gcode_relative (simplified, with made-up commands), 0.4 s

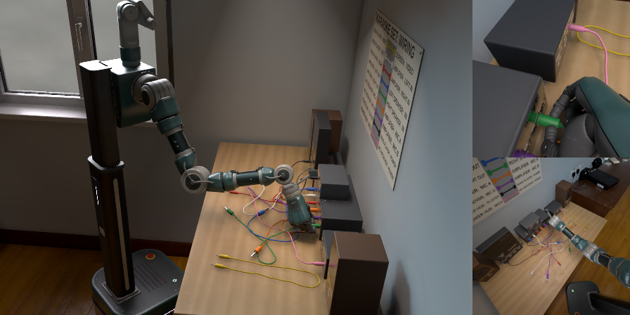R 333 -730 810, 54 -25 -80, -69 -68 -25, 1, tips 16 35 105, 18 59 108, 7 44 65, -10 42 57, -22 41 52. Base. Camera -751 -1523 1767, 59 66 -46, 76 -65 2

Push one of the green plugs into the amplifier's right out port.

G91 G1 X-6.0 Y7.8 Z11.2 A0.0 B0.3 C0.5 S15.3
M100 (thumb) -1.1 -14.7 3.9
M100 (index) -2.3 15.6 4.1
M100 (middle) 0.0 -0.8 6.9
M100 (ring) 0.1 -0.8 5.6
M100 (little) -0.4 -0.8 4.7
M100 (base) 0.3 -0.2 0.1
